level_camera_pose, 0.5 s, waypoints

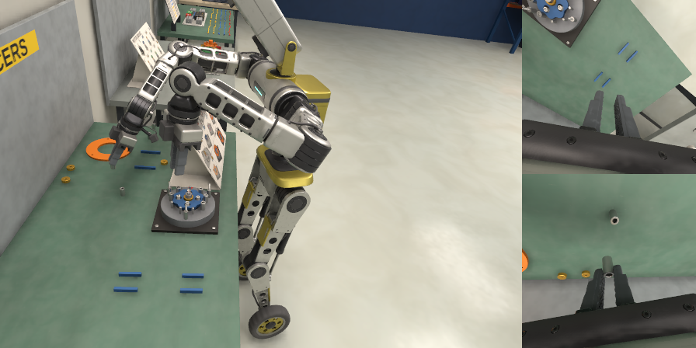R -415 690 1002, -43 88 -20, 41 0 -91, 15. L -138 472 683, -10 99 -7, 53 0 -85, 18. Base. Camera 824, 7 56 82, 99 -12 0
R396672501457588480541500409015 L466618421490599493553500415018 B500500500

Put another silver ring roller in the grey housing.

R434671480464588469565500424000
